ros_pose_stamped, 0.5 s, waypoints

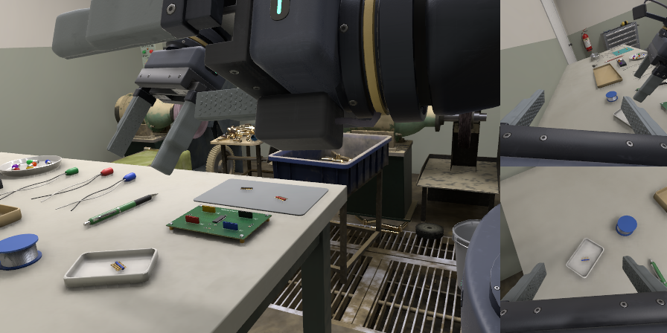R 468 322 127, 17 60 -78, 96 -28 -1, 110. L 305 431 215, 99 14 -7, 10 -90 -42, 110. Camera 107 612 228, 57 -78 -27, -81 -58 -6
right_pose: {position: {x: 0.4683, y: 0.3216, z: 0.1272}, orientation: {x: -0.755, y: -0.566, z: -0.263, w: 0.201}}
right_gripper: {position: 0.1095}
left_pose: {position: {x: 0.3052, y: 0.4308, z: 0.2149}, orientation: {x: -0.724, y: 0.108, z: -0.653, w: 0.195}}
left_gripper: {position: 0.1100}

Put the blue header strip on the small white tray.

right_pose: {position: {x: 0.4679, y: 0.3206, z: 0.1296}, orientation: {x: -0.755, y: -0.567, z: -0.262, w: 0.201}}
right_gripper: {position: 0.1098}
left_pose: {position: {x: 0.3054, y: 0.4309, z: 0.2148}, orientation: {x: -0.724, y: 0.108, z: -0.653, w: 0.195}}
